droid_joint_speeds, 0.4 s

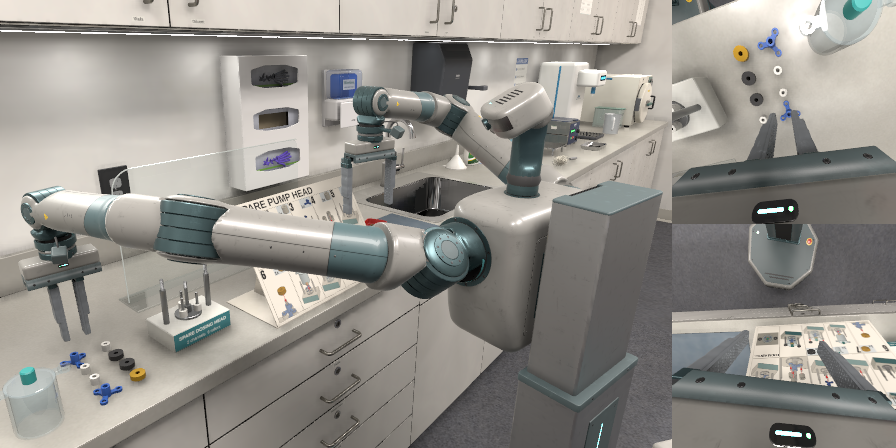R joints 116 6 -79 101 -62 98 -81, 435 80 235, 0 0 -100, 0 100 0, 128. L joints -45 113 30 55 114 -86 -18, 523 779 78, -1 -1 -100, -6 100 -1, 27. Torso joints 637. Base. Camera -479 891 615, 75 -57 -34, -61 -79 0

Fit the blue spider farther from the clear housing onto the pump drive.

[0.00, 0.00, 0.00, 0.00, 0.00, 0.00, 0.00, 0.00, -0.07, 0.00, 0.01, -0.02, 0.03, 0.05, -0.02, 0.79, 0.000, 0.000, 0.000, 0.000]
